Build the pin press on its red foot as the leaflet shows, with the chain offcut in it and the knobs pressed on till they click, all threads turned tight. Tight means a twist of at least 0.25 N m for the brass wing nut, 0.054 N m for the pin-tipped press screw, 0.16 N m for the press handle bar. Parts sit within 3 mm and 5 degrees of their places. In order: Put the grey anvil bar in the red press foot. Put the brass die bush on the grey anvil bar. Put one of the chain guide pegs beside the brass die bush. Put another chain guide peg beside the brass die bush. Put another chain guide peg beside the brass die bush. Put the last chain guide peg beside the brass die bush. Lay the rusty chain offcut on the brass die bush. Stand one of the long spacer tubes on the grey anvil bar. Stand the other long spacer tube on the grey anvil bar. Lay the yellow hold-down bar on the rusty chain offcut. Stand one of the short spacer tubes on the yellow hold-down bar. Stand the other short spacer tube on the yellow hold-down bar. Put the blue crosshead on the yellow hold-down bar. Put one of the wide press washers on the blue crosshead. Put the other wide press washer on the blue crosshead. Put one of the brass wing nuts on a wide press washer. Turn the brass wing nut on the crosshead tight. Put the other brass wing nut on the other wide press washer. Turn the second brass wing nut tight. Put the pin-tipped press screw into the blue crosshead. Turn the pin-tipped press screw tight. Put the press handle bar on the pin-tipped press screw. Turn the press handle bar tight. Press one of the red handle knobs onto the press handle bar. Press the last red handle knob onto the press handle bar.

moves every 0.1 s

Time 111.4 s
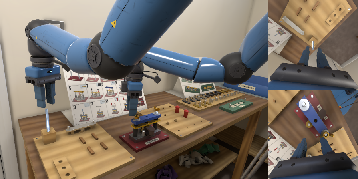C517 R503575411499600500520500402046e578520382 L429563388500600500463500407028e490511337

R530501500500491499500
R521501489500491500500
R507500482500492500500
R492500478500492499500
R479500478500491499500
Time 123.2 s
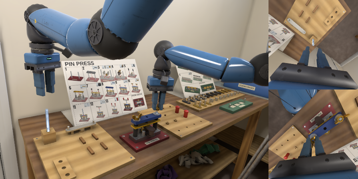C517 R528572417500600501401501483016e597518378 L429553388500600500463500407028e490501337

hold
hold
hold
R500501500
R500504501
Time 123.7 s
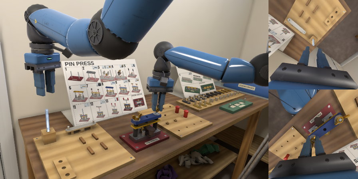C517 R527573416500600500401500484016e597518378 L429553388500600500463500407028e490501337

R500505501
R500504500
hold
hold
R500501500500524500500
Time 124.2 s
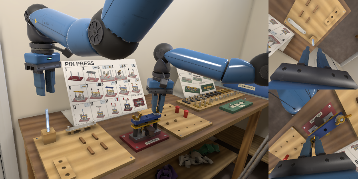C517 R527574416500600500401500489016e597518378 L429553388500600500463500407028e490501337

R500501500500548500500
R500501500500556501500
R501501500500557501500
R501501500500557500500
R501501500500553500529
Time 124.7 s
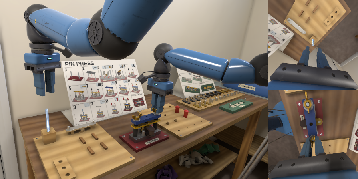C517 R528575416500600500442500581016e597518378 L429553388500600500463500407028e490501337

R501501500500533500500
R500501500500511500500
R500501500500502500500
hold
hold
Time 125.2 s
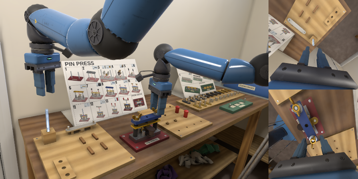C517 R528575416500600500459500591045e597518378 L429553388500600500463500407028e490501337

hold
R498499503
R494498507
R483498503500498500500
R474500499500496500500
